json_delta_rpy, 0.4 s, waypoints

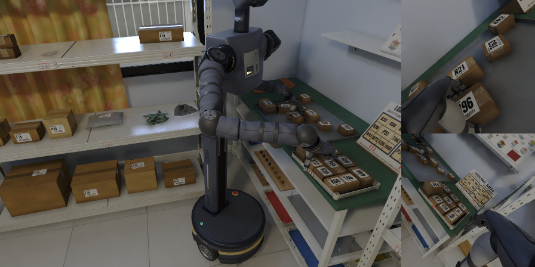R 559 -194 296, 3 13 -99, 23 96 14, 96, tips 15 -12 123, 21 106 124, 4 106 125, -13 107 122, -28 104 102. L 138 579 43, 0 0 -100, -56 -83 0, 68, tips 16 -5 124, 21 -89 126, 4 -89 125, -13 -89 122, -28 -87 109. Base. Camera 807 -1077 940, -60 61 -52, 73 68 -4

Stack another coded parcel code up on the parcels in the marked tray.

{"right": {"position": {"x": 0.1, "y": -0.2, "z": -0.1}, "rotation": {"roll": -0.1, "pitch": -0.1, "yaw": -0.1}, "thumb": {"thumb_x": -0.1, "thumb_y": 0.1, "thumb_z": 0.0}, "index": {"index_x": 0.0, "index_y": -0.1, "index_z": 0.0}, "ring": {"ring_x": 0.0, "ring_y": -0.1, "ring_z": 0.0}, "little": {"little_x": 0.0, "little_y": -0.1, "little_z": 0.0}}, "left": {"position": {"x": 3.4, "y": -3.2, "z": 50.3}, "rotation": {"roll": -0.1, "pitch": 0.5, "yaw": 0.0}, "grip": 0.55, "thumb": {"thumb_x": -1.1, "thumb_y": -15.5, "thumb_z": -1.2}, "index": {"index_x": 0.0, "index_y": 8.8, "index_z": -0.4}, "middle": {"middle_x": 0.1, "middle_y": 4.7, "middle_z": -0.2}, "ring": {"ring_x": 0.1, "ring_y": 1.9, "ring_z": 0.0}, "little": {"little_x": 0.1, "little_y": 1.7, "little_z": 0.5}}}
